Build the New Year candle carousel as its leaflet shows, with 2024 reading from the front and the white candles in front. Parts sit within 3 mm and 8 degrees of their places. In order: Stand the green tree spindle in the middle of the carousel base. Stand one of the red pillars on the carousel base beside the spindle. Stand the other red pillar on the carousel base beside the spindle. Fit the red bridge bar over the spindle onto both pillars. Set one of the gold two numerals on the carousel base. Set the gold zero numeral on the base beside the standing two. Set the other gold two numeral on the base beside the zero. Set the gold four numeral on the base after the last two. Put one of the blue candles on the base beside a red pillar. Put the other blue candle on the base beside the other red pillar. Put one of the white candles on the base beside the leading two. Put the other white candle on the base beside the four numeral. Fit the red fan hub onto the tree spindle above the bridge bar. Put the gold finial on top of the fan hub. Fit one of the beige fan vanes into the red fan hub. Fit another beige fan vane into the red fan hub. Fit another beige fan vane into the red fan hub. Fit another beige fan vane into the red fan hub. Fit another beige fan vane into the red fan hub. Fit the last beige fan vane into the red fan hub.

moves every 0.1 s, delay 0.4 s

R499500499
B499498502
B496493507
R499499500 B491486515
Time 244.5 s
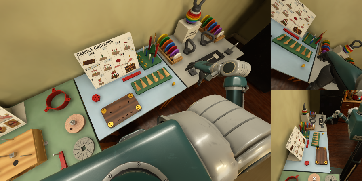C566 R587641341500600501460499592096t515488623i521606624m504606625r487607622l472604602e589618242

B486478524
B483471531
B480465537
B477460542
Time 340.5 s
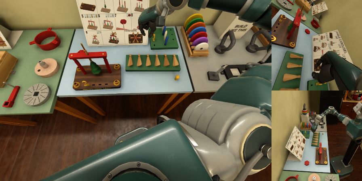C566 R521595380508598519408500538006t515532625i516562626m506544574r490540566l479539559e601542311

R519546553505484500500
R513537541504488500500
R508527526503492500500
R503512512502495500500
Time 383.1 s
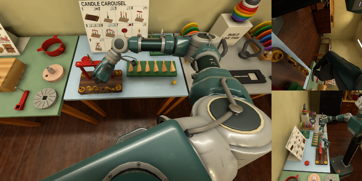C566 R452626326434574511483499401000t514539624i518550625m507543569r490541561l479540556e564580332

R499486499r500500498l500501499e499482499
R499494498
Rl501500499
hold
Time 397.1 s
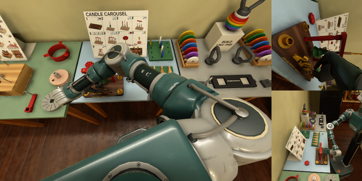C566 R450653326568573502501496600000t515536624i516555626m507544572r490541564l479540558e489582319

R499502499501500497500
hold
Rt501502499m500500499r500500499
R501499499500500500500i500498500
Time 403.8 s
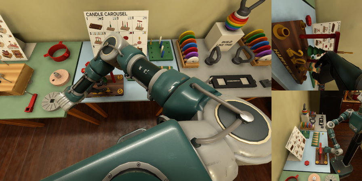C566 R454649328566573516488489599006t515532624i516562625m507544574r490540566l479539560e494575325

R505498500493499528500e552500514
R504499500494500522500
R502499499496500515500
R500500499498500507500
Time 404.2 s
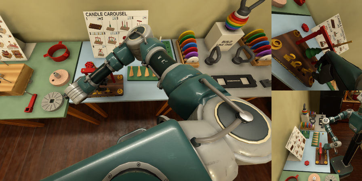C566 R455648328524597506490496599006t515532624i516562625m507544574r490540566l479539560e515574335

R499500498
hold
R500500499500500500500
hold
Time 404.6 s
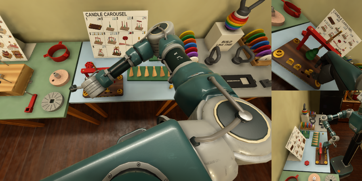C566 R455648328501600500490500600006t515532624i516562625m507544574r490540566l479539560e527575337

hold
hold
hold
hold
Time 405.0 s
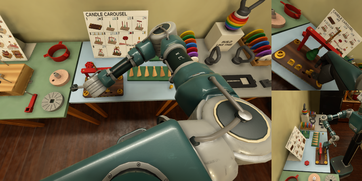C566 R455648328500600500490500600006t515532624i516562625m507544574r490540566l479539560e528575337

R499499499
R498499499
hold
hold
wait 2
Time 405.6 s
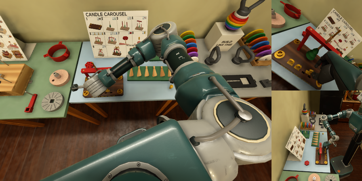C566 R455648328500600500490500600006t515532624i516562625m507544574r490540566l479539560e528575337

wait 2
R500503498500502500500
R500506498500504500500t500501500i500499500
R500510498500504500500i500498500m499499499l500500499
R500512498i500499500m499500500l500501500
R500509498t500502500i500498500
Rt500501500i500501500m500500501
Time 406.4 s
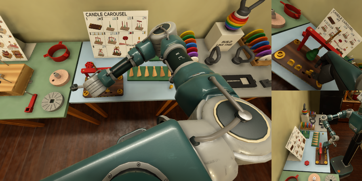C566 R455649328500600500493500600006t515532624i516561625m507544574r490540566l479539560e527576337

R499500499
Rt499501500i500497500
Rt499504500i500496500
Rt500504500i501495500
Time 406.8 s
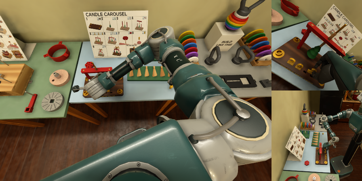C566 R455652328500600500495500600003t515533624i516560625m506544574r490541566l479539559e527579336

Rt500504500i500495500
Rt500504500i500495500
Rt500501500i500498499
Rm500500498r500500499l500500499
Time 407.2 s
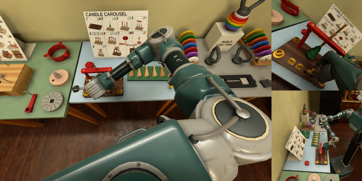C566 R455652328500600500495500600000t515536624i516557626m506544575r490541566l479540560e527579336

Rr500500498l500500498
Rt501502499m500500498
Rt501503499i501497500
Ri500497500m500500499
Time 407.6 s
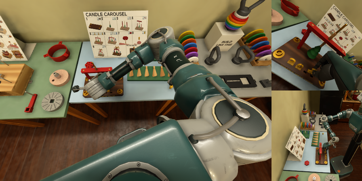C566 R455652328500600500495500600000t515537625i516555625m506544573r490541565l479540559e527579336

hold
Rm500500499
hold
R499497499
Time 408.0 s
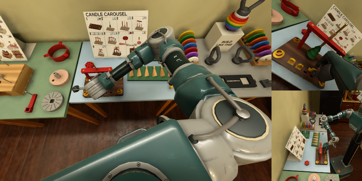C566 R455652328500600500495500600000t515537624i516555626m506544572r490540564l478540558e527579336

R498495498
R495495496500502500500
R491498493500504500500
R489500493500504500500e485502497
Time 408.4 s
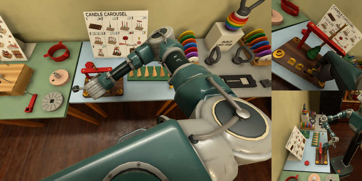C566 R455652328500600500495500600000t515537624i516555626m506544571r490540564l478540558e527579336

R490501495500504500500
hold
R499500498
hold
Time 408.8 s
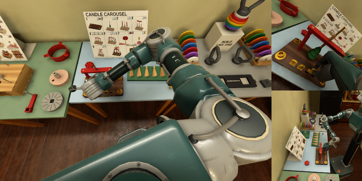C566 R452651326500600500499500600000t515537624i516555626m506544571r490540564l478540558e523579335

hold
hold
hold
hold
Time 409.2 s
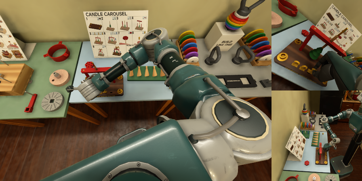C566 R451651326500600500501500600000t515537624i516555626m506544571r490540564l478540558e522579335

Rt499502500r500500499
hold
hold
hold
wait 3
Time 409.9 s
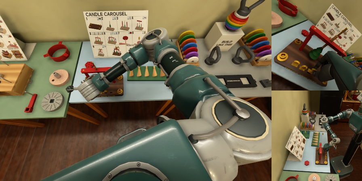C566 R451651326500600500501500600000t514537625i516555626m506544571r490540563l478540558e521579335

R499500499498499500500
R499500500496498500500
R500500501494498500500
R500500501494498500500
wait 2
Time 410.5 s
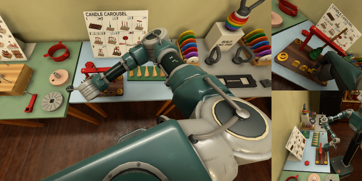C566 R451651326500600497499503600000t514537625i516555626m506544571r490540563l478540558e522579335

hold
hold
hold
hold
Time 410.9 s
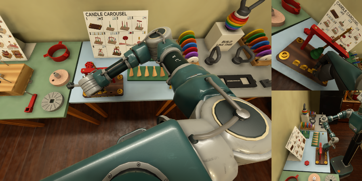C566 R451651326500600491498509600000t514537625i516555626m506544571r490540563l478540558e524579336

Rt501503499
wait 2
R500502499500501499500
R500503499
R499504499500501500500
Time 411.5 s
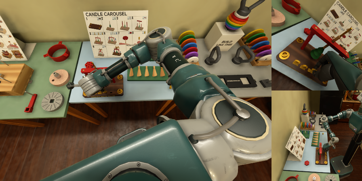C566 R451651326500600491498509600000t515537625i516555626m506544571r490540563l478540558e524579336

R499504499500501500500
hold
hold
hold
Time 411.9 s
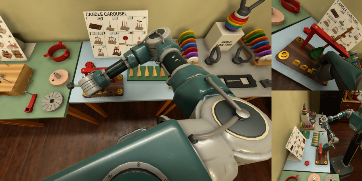C566 R451652326500600491499509600000t515537625i516555626m506544571r490540563l478540558e524579335

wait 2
R500502499
R500504499
R500505498
R499504498
R499503499
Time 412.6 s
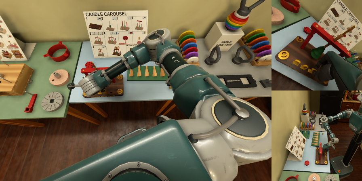C566 R451653326501600491500509600000t515537625i516555626m506544571r490540563l478540558e524580335

hold
R500500499t501503499i501497499
hold
Rt500501500
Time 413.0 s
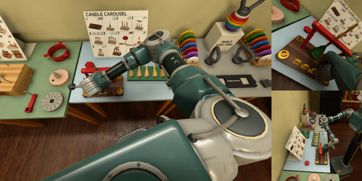C566 R451655326501600491500509600000t515537625i516555626m506544571r490540563l478540558e524581335

Ri499500500
Rt500499500i500501500
Rt500498500i500502500
Rt500497500i500503500
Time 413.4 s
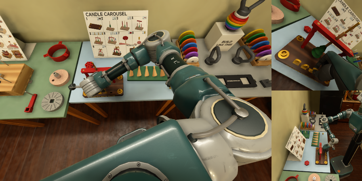C566 R451655326501600491500509600000t515539624i517553625m506544571r490540563l478540558e524581335

Rt500496500i499506500
Rt500495500i499507500m500500502r500500502l500500501
hold
Rm500500502r500500502l500500501
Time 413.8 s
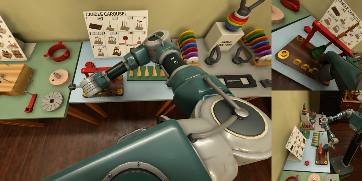C566 R451655326501600491500509600000t515538624i517554625m506544571r490540563l478540558e524581335

Rl501500501
Rm500500501r500500501
hold
hold
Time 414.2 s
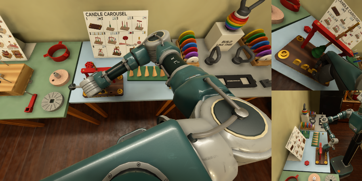C566 R451655326501600491500509600005t515532624i516561625m506544573r490540565l478540559e524581335

R500493499
R500484499
R500470499e501484505
R499459499e501476507
R499451499e503473508
R500449499e502475506
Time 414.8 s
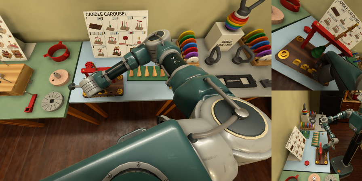C566 R451651326501600491500509600005t515532624i516561625m506544574r490540566l479539559e524580335

R500450499e503474506
R500454499e500474504
R499465498
R500477498
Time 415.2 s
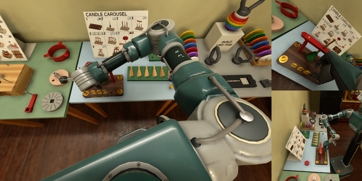C566 R451631326500600491500509600005t515532624i516561625m506544574r490540566l479539559e525570338

R499489499
hold
hold
R500500498
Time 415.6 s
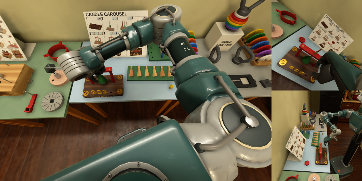C566 R451619326500600491500509600005t515532624i516561625m506544574r490540566l479539559e525562339

B501500500
B504493500
B511481500
B519468501
B524458501
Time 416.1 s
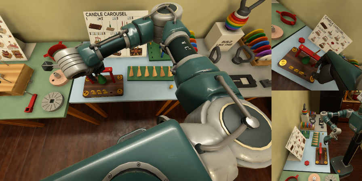C566 R451618326500600491500509600005t515532624i516561625m506544574r490540566l479539559e525561339

B526454501
B525456501
B522464501
B515475501
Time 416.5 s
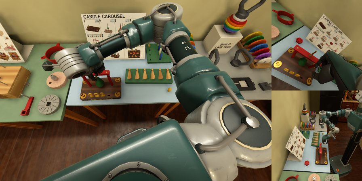C566 R451618327501600491500509600005t515532624i516561625m506544574r490540566l479539559e525561338

hold
hold
hold
B501498500
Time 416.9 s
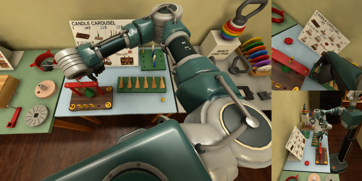C566 R451618325500600491500509600005t515532624i516561625m506544574r490540566l479539559e524561338

hold
R503500504e503502501
Re502504501
Re501505501
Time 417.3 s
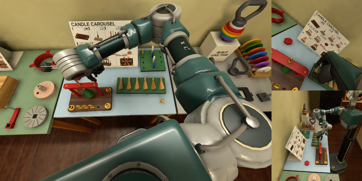C566 R451618326501600491500509600005t515532624i516561625m506544574r490540566l479539559e526561340

Re501505501
Re502507501
Re502507501
Re501508501
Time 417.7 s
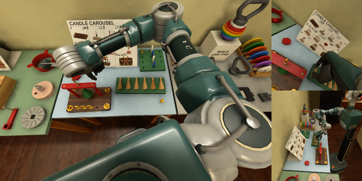C566 R451615326500600491500509600005t515532624i516561625m506544574r490540566l479539559e525560339

R500500499e501510501
Re501509501
Re500510500
Re500510500
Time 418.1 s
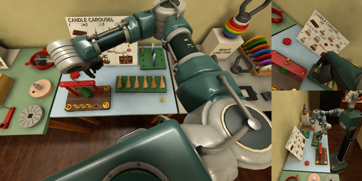C566 R451607326500600491500509600005t515532624i516561625m506544574r490540566l479539559e526555340

Re500508500
Re500505500
hold
hold
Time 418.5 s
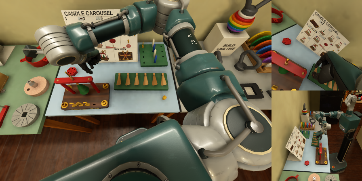C566 R451600326500600491500509600005t515532624i516561625m506544574r490540566l479539559e526552340

Re500501500
hold
hold
hold
hold
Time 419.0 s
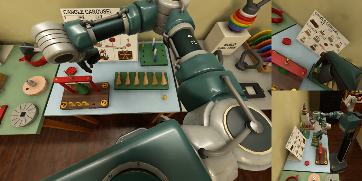C566 R451600326500600491500509600005t515532624i516561625m506544574r490540566l479539559e525553340

Re500501500
Re500500499
Re501505500
Re500508499
Re500510499
R500499499e500511499
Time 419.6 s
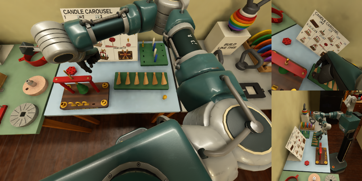C566 R451599326500600491500509600005t515532624i516561625m506544574r490540566l479539559e525553340

Re500511499
Re500510499
R499500499e500510499
Re499510498
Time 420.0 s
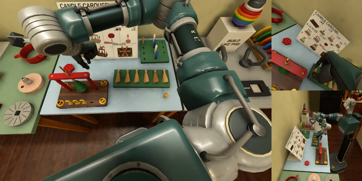C566 R451590326500600491500509600005t515532624i516561625m506544574r490540566l479539559e525547340

Re499509498
Re500508499
Re500505499
hold
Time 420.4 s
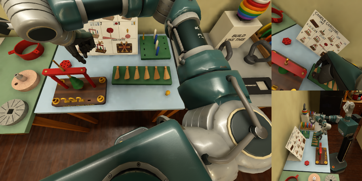C566 R451582326500600491500509600005t515532624i516561625m506544574r490540566l479539559e525543339

R499501498e500503500
R499501499e500503500
hold
hold
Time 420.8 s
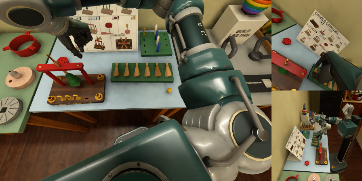C566 R451575326500600491500509600005t515532624i516561625m506544574r490540566l479539559e525538339

hold
R500499498t500499500i500501500
R501492500501499499500e505489499
R503483503501498499500e509476496
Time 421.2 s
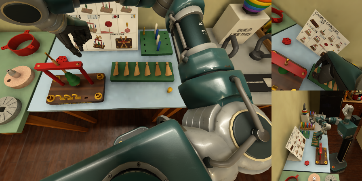C566 R451574326500600491500509600005t515532624i516561625m506544574r490540566l479539559e525538339

R510473513501493499500e525463493
R518470524502487499500e541468494
R529477536504481498500e553487497
R534489544504476498500e559507499
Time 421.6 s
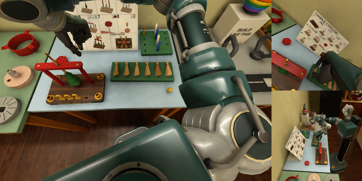C566 R452570327501600491498509600006t515531624i516562625m506544574r490540566l479539559e527533338

R537497548505474498500e562518498
R537499548505474499500e561521494
R537500546506474499500
R537499547506474500500
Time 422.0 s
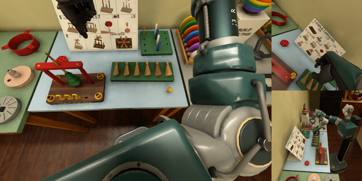C566 R463562341505600496474505596007t515531624i516562625m506544574r490540566l479539559e546526336

R537499547506474500500
R537499548506474501500
R537500548506474501500
R538500548506474502500e524514488
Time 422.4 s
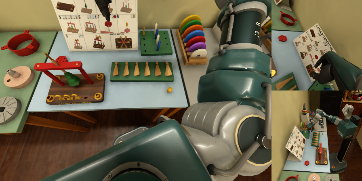C566 R480562364506600507437498578007t515531624i516562625m506544574r490540566l479539559e569535333

R538499548506474503500
R538499548506474503500
R538499548506473503500
R537502547505474503500
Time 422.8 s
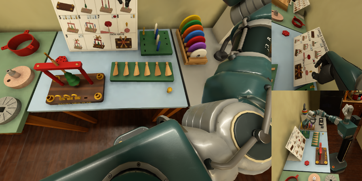C566 R494562382501599515416493554007t515531624i516562625m506544574r490540566l479539559e582543327

R531512540505478503500
R524524531504483503500
R514538517502490502500e490514506
R506547506e501517499
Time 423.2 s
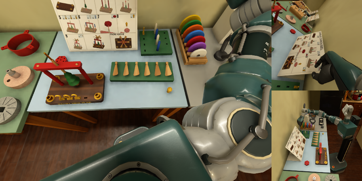C566 R510562403490597520403486520007t515531624i516562625m506544574r490540566l479539559e580547329

R502552500501499499500
R501553499
R500553498
R499550498
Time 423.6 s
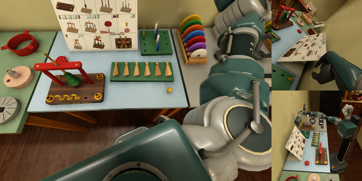C566 R517576412483596521402482503007t515531624i516562625m506544574r490540566l479539559e577553331

R499538498
R499525498
R499511498
hold
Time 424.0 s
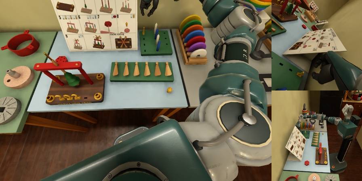C566 R517600412484596521401483503007t515531624i516562625m506544574r490540566l479539559e578562329

R500499499
hold
hold
hold
